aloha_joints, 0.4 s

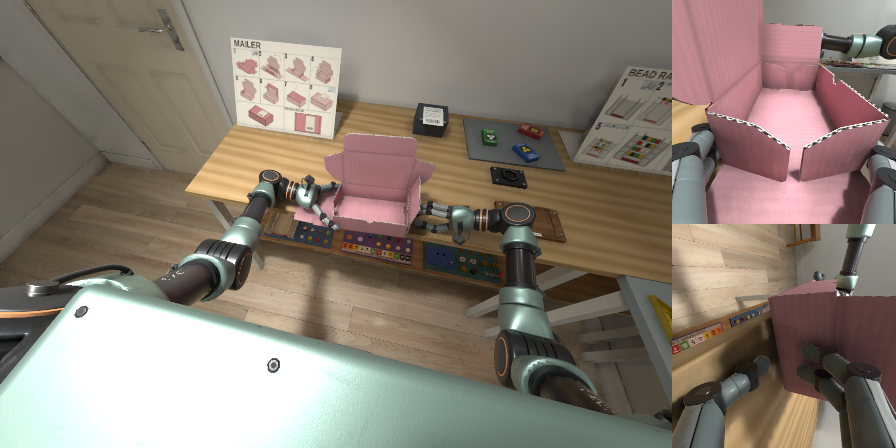R joints 21 14 74 77 -88 -83, 557 -136 37, 14 89 -44, 6 43 90, 28, tips 0 -23 146, 12 25 148, -12 20 147. L joints 30 9 49 86 -92 -12, 566 97 24, 3 -98 -20, -100 -3 -1, 126, tips 0 87 139, 12 -66 148, -12 -65 147. Torso joints 671. Base. Head 13 57. Camera 121 15 619, 52 12 -84, 22 -97 0
[0.522, 0.162, 0.853, 1.500, -1.603, -0.212, 1.00, 0.000, 0.087, 0.139, 0.012, -0.066, 0.148, -0.012, -0.065, 0.147, 0.361, 0.246, 1.300, 1.341, -1.536, -1.450, 0.22, 0.000, -0.023, 0.146, 0.012, 0.025, 0.148, -0.012, 0.020, 0.147, 0.671, 0.000, 0.000, 0.000, 0.226, 1.000]

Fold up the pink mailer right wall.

[0.521, 0.158, 0.852, 1.498, -1.601, -0.208, 1.00, 0.000, 0.091, 0.135, 0.012, -0.078, 0.144, -0.012, -0.080, 0.143, 0.359, 0.244, 1.299, 1.342, -1.532, -1.450, 0.22, 0.000, -0.022, 0.146, 0.012, 0.026, 0.148, -0.012, 0.021, 0.147, 0.671, 0.000, 0.000, 0.000, 0.226, 1.000]
